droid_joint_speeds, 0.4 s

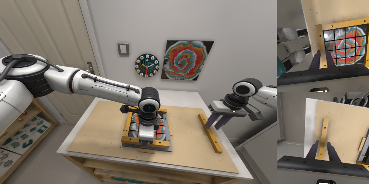R joints 66 70 -68 100 82 -91 35, 439 -403 911, 0 0 -100, 12 99 0, 38. L joints 100 7 -105 103 97 -74 -3, 359 -31 922, 0 0 -100, 99 -11 0, 21. Torso joints 386. Base. Head 0 38. Camera 156 0 1368, 79 0 -61, 0 -100 0

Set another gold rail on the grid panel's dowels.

[-0.05, -0.01, -0.02, -0.02, -0.03, 0.06, -0.01, 0.70, -0.03, -0.01, -0.03, -0.01, -0.04, 0.03, 0.02, 0.90, 0.000, 0.000, 0.000, 0.000, 0.00, 0.00]
